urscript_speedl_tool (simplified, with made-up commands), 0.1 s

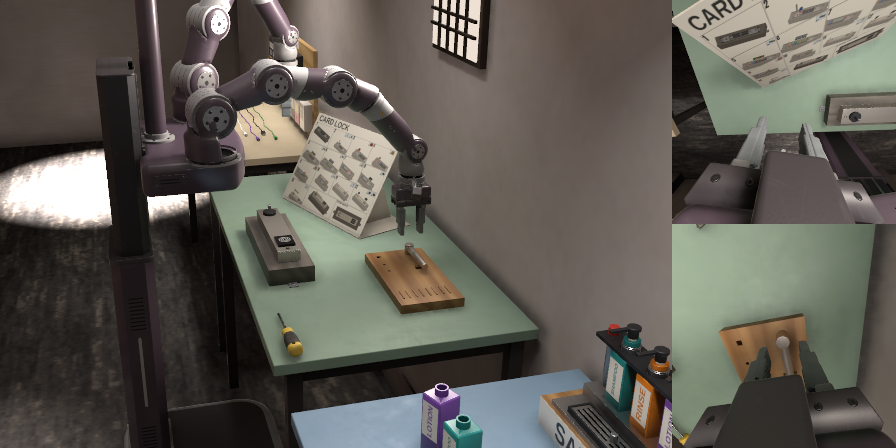R 195 842 2045, 1 100 0, 97 -1 25, 42. L -151 625 2464, 0 100 0, 3 0 -100, 46. Base. Camera 938, 0 38 93, 100 0 0

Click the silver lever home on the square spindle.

right: speedl(in_tool([-0.005, -0.008, 0.045, 0.00, 0.00, 0.00]), a=5)
right: rq_move(142)
left: speedl(in_tool([0.000, 0.000, 0.000, 0.00, 0.00, 0.00]), a=5)
left: rq_move(131)
set_base([0.000, 0.000, 0.00])
